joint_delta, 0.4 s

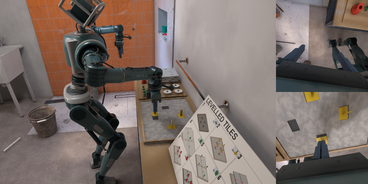R joints 56 98 -69 116 89 -77 33, 318 -461 68, 0 1 -100, -25 -97 -1, 1. L joints 94 78 -83 134 98 -96 36, 318 289 167, 1 -1 -100, -35 -94 1, 110. Torso joints 372. Base. Camera -9 -1280 635, 25 85 -46, 95 -30 -5

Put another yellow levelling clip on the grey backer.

R491495491498490516503499 B500500500
